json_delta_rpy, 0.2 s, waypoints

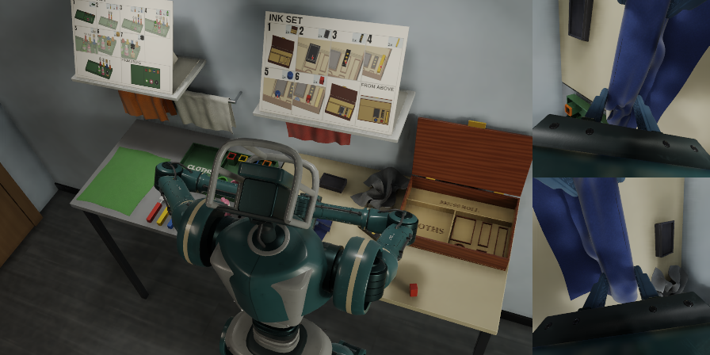R 407 48 66, 52 0 -85, 85 -1 52, 44. L 408 176 65, 53 0 -85, -85 0 -53, 44. Base. Camera -568 -419 1512, 56 36 -75, 39 -91 -15

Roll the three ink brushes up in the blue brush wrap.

{"right": {"position": {"x": 0.3, "y": -0.2, "z": 0.3}, "grip": 0.37}, "left": {"position": {"x": -0.1, "y": -0.1, "z": 0.3}, "rotation": {"roll": 0.0, "pitch": 0.1, "yaw": -0.1}, "grip": 0.37}, "base": {"forward": 0.1, "left": 0.0, "turn_left": 0.0}}
